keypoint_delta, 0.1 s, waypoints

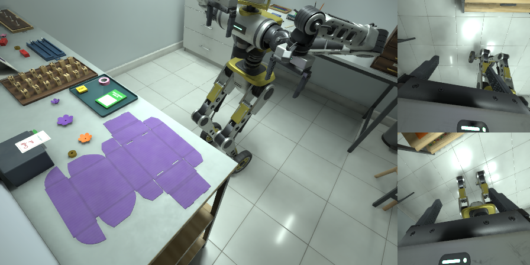R 110 341 908, 0 100 0, -61 0 79, 110. L 320 404 633, 0 100 0, -61 0 79, 110. Base. Camera 618, 6 72 69, 100 -9 0

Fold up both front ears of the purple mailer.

R500500500 L501500500 B500500621
